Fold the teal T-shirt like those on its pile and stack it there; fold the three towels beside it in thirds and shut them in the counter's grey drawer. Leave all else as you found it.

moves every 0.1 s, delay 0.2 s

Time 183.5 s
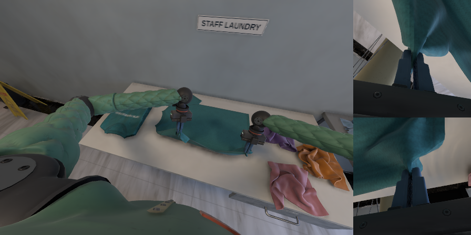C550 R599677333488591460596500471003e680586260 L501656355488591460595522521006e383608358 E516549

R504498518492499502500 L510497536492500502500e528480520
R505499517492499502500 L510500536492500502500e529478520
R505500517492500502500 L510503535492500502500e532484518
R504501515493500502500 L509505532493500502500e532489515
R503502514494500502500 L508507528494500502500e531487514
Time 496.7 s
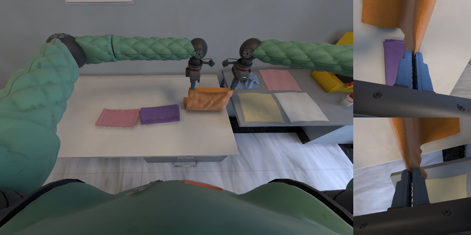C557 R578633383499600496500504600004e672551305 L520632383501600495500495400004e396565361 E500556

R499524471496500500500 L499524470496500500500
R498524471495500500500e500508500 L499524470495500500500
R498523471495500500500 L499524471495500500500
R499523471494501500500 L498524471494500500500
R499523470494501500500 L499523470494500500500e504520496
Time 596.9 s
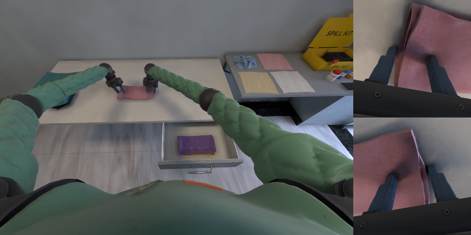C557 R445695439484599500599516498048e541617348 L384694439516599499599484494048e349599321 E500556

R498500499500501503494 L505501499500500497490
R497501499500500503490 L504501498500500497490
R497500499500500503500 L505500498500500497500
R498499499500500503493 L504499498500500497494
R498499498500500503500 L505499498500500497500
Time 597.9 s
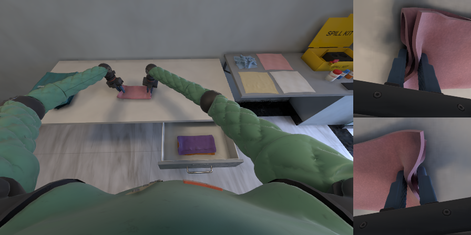C557 R442694439475597500597525497017e543619347 L387694438525597498597475494018e350601320 E500556

R500499499 L503500498500500500493
R501500499500500501495 L502501498500500500495
R501500499501500500495 L502500499500500500495
R501500499501500500495 L501501499500500500495
hold
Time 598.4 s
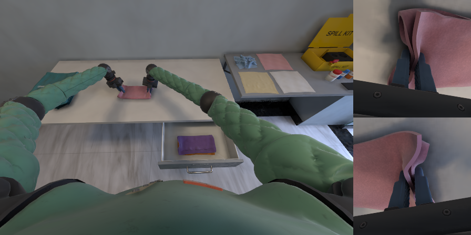C557 R441694439472596500596528498009e543620347 L388694438527596498596473494010e349601320 E500556

L501501498
hold
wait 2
R501496499 L501497498
R501491499 L501492498
R501486499 L501487499
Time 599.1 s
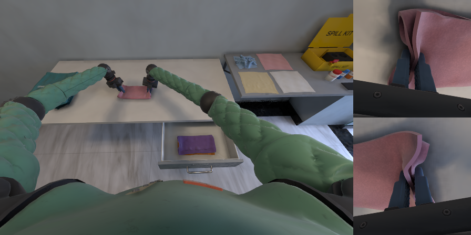C557 R441694439472596501596528498009e543620347 L388694438528596498596472494009e349601320 E500556

R502481498 L501482498
R505476496 L503476496
R508474494 L506473494
R512474491 L511473491
R515476487 L515476487
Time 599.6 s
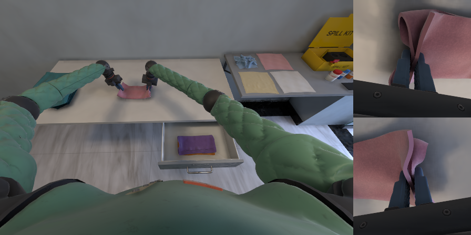C557 R442686438473596501596527498009e547619347 L389686437527596498596473494008e347599318 E500556

R519480485 L518480484
R521483483499500500500e519500501 L520483483e499497501
R522486484 L522486483
R524487484 L523487483
R525490483 L524490482
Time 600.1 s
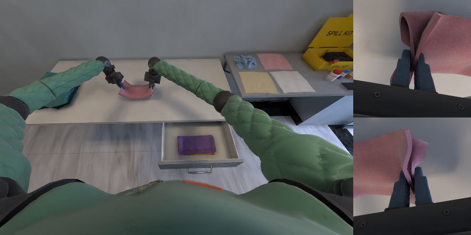C557 R450676432473596501596527497009e560621348 L397676431527596499596473494008e341595314 E500556

R525491483 L524492482
R524493483 L523494483499499500500
R523494484 L523495484
R521496487500499500500 L520496486
R517497489 L516497489
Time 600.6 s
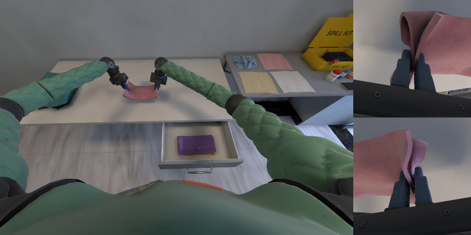C557 R462672424472596501596528497009e576623345 L408673423527596498596473495008e338594311 E500556

R514498491 L513498491e506503506
R510498493 L510498493e505500506
R507499496 L505498496e506502506
L502498498
hold
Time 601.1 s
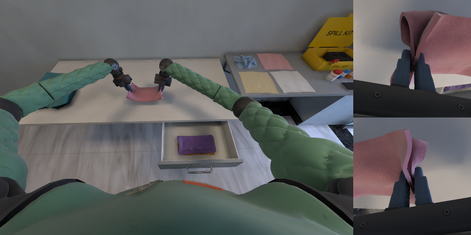C557 R468672420472596501596528498009e584625342 L415672418527596498596473495008e337593311 E500556

hold
hold
R505498496 L505498496
R511498493 L510498493
R516498490 L516498490
R520498488e514500497 L520498488
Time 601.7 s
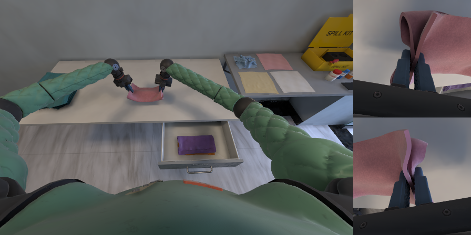C557 R470672419473596501596527498009e586625342 L416672417527596498596472495008e338594311 E500556

R524498485 L524499485
R528499483 L527499482
R531499480 L530499480501500500500
R533500478 L531499478
R534500478 L532500477e508505507
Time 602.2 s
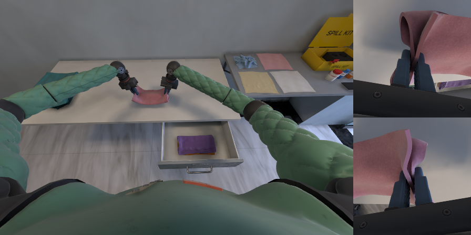C557 R481672412472596501596528498009e597626338 L427672411527596498596473495008e338595311 E500556

R534500478 L533500477
R533500478499499500500 L532500477
R533500477 L532500476
R532501477 L531500477500499500500
R532501476e529497483 L532500476
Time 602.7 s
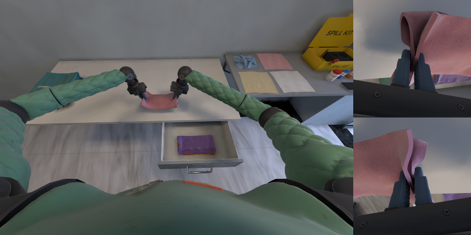C557 R497672401472596500596528499009e614628329 L443673400527596499596473495008e339597312 E500556

R532500476 L531501476
R532501476 L531501476
R532502475 L532501474
R531501475500499500500 L530500475
R531501474 L530501474e513509509
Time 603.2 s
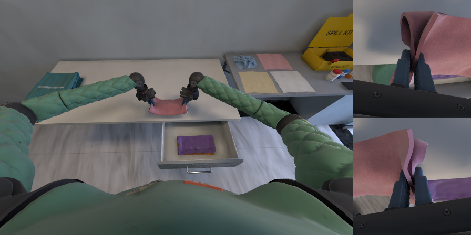C557 R512673390472596500596528499009e630627318 L459674388527596499596473495008e343602314 E500556

R531501475 L530501474
R531501475 L530501474
R530501475 L529502475
R530502473 L529502473
R530503473 L529503473
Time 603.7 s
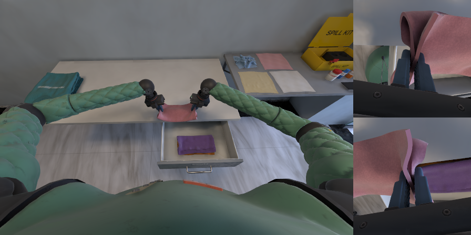C557 R527674377472596500596528499009e645625306 L473675376527596499596473495008e347606317 E500556

R529503474 L528503473
R528503473 L528503473e517512508
R528504472 L527504472e517512508
R527505472e523485477 L526505472e518514506
R526506472 L525506472500499500500e518516504
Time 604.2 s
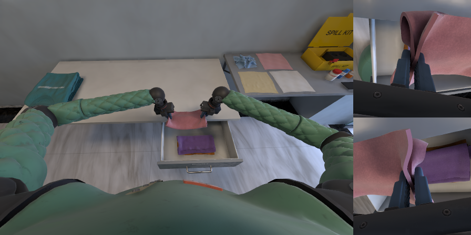C557 R542677364472596500596528499009e658620292 L488677362527596499596473495008e354613320 E500556

R525507472 L524508471e519516503
R522512472 L521513472
R519517473 L519518473
R516523476 L515523476
R514528479 L513528479
